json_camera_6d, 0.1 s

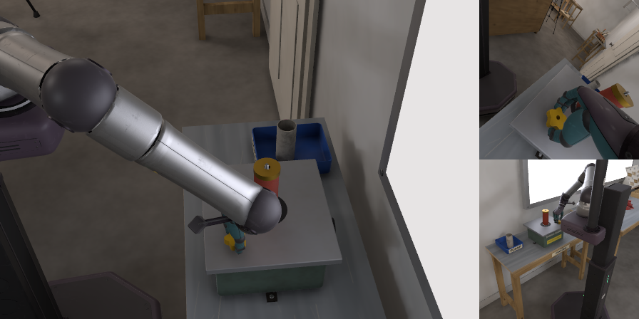R -8 161 1166, 2 72 69, -24 -67 70, 38, tips 16 19 124, 23 72 125, 6 72 125, -10 41 64, -21 39 58. Camera 1098, -1 -72 -69
{"arm": {"position": [-0.008, 0.161, 1.166], "rotation": [-0.970, 0.180, -0.165, -0.244, -0.670, 0.701], "gripper": 0.038, "thumb": [0.016, 0.019, 0.124], "index": [0.023, 0.072, 0.125], "middle": [0.006, 0.072, 0.125], "ring": [-0.010, 0.041, 0.064], "little": [-0.021, 0.039, 0.058]}}

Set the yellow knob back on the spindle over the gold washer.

{"arm": {"position": [-0.008, 0.156, 1.161], "rotation": [-0.967, 0.186, -0.177, -0.256, -0.663, 0.704], "gripper": 0.022, "thumb": [0.016, 0.040, 0.120], "index": [0.023, 0.061, 0.123], "middle": [0.006, 0.062, 0.122], "ring": [-0.010, 0.041, 0.061], "little": [-0.020, 0.040, 0.055]}}
